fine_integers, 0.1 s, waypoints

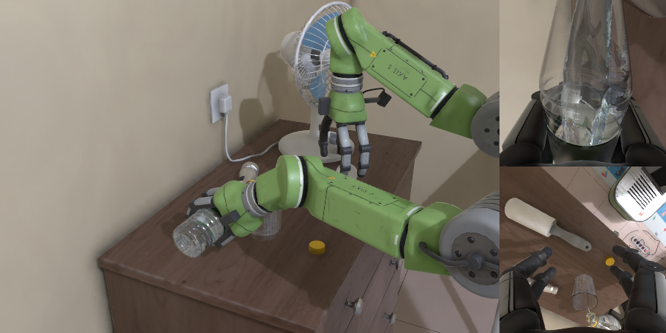R 557 -252 144, 0 0 -100, -65 76 0, 89, tips 19 -53 147, 18 53 147, -18 52 147, -18 -53 146. L 743 -8 80, 81 -11 -58, -58 -2 -81, 0, tips 19 6 143, 18 -4 141, -18 -6 141, -18 4 141. Camera 270 689 593, 42 -80 -43, -89 -46 -2
55741,-25204,14416,10789,-29493,59,8935,1852,-5278,14656,1842,5257,14667,-1842,5245,14659,-1842,-5268,14645,74278,-786,8043,-16451,17158,-9646,0,1890,568,14291,1842,-361,14074,-1842,-556,14124,-1842,383,14139

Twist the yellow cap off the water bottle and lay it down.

55794,-25156,14428,10773,-29504,28,8989,1851,-5296,14654,1842,5339,14653,-1842,5281,14656,-1842,-5304,14642,74344,-700,8325,-16381,17155,-9580,0,1883,-1997,12643,1842,3034,11539,-1842,2802,11734,-1842,-3050,11609
